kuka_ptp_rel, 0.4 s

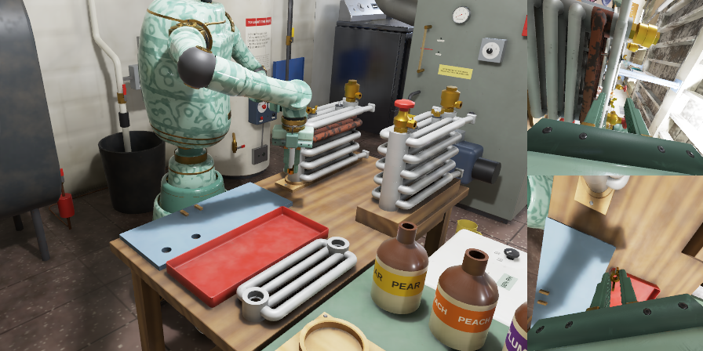R joints 98 76 -111 116 -124 85 -70, 398 -380 137, 0 0 -100, 100 -5 0, 16. L joints 39 42 -83 132 -38 -53 10, 401 5 232, 76 -65 1, 0 2 100, 34. Torso joints 296. Base. Camera 422 -1513 631, -8 90 -42, 99 10 2

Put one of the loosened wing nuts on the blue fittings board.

R: PTP_REL {A1 -11.66, A2 1.31, A3 -4.35, A4 6.56, A5 -10.50, A6 -12.00, A7 14.92}
R: GRIP(0.0)
